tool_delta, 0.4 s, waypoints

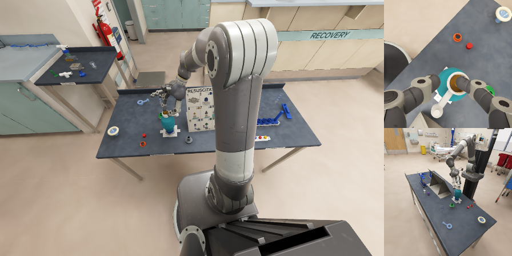R -137 543 492, -46 83 -30, -64 -7 77, 23, tips 0 -24 176, 30 124 157, 0 22 178, -30 125 157. Base. Camera 782, 0 82 57, 100 0 0

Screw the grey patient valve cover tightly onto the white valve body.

R513518484500500500501t500500500i500500500m500501500r500500500 B500500500
